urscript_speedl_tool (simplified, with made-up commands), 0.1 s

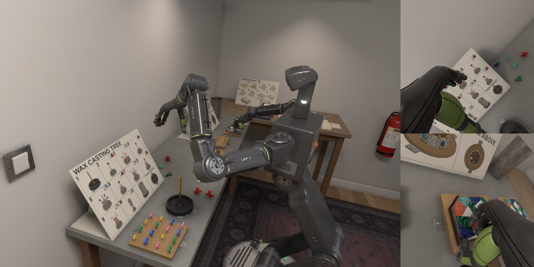R 329 709 1691, -1 100 1, -50 -1 87, 15, tips 17 26 106, 17 67 108, 6 43 70, -10 41 60, -22 40 55. L -87 376 915, -1 100 1, 84 1 -54, 96, tips 15 12 123, 21 -106 124, 4 -106 125, -13 -107 122, -28 -104 102. Base. Camera 736, 3 40 92, 100 -7 0

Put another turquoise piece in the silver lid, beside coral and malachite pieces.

right: speedl(in_tool([0.000, 0.000, 0.000, 0.00, 0.00, 0.00]), a=5)
right: rq_move(216)
right: set_thumb([0.000, 0.000, 0.000])
right: set_index([0.000, 0.000, 0.000])
right: set_middle([0.000, 0.000, 0.000])
right: set_ring([0.001, 0.010, 0.036])
right: set_little([-0.003, 0.003, 0.010])
left: speedl(in_tool([0.000, 0.000, 0.000, 0.00, 0.00, 0.00]), a=5)
left: rq_move(0)
left: set_thumb([0.000, 0.000, 0.000])
left: set_index([0.000, 0.000, 0.000])
left: set_middle([0.000, 0.000, 0.000])
left: set_ring([0.000, 0.000, 0.000])
left: set_little([0.000, 0.000, 0.000])
set_base([0.000, 0.000, 0.00])
